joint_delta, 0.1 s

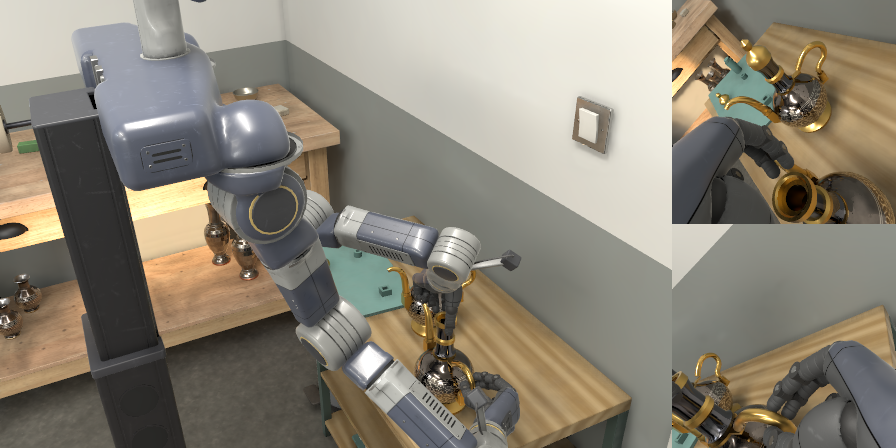R joints -6 21 81 52 44 -100 -45, 429 -215 129, 4 97 -26, 100 -4 0, 11, tips 15 34 124, 24 59 125, 6 61 125, -10 40 64, -21 39 58. L joints -50 51 -13 41 -21 -113 123, 433 -112 207, 1 0 -100, -33 -94 0, 51, tips 15 -13 124, 24 -80 125, 6 -80 125, -10 -40 66, -22 -39 59. Torso joints 713. Base. Camera -113 -956 969, 33 81 -49, 91 -40 -6

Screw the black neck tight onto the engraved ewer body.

R502500499499499500500498t500502500i500499500m500500500r500500500l500501499 L502498498500499504495491t500495500i500505500m500504500r500500500l500500500 B500500500
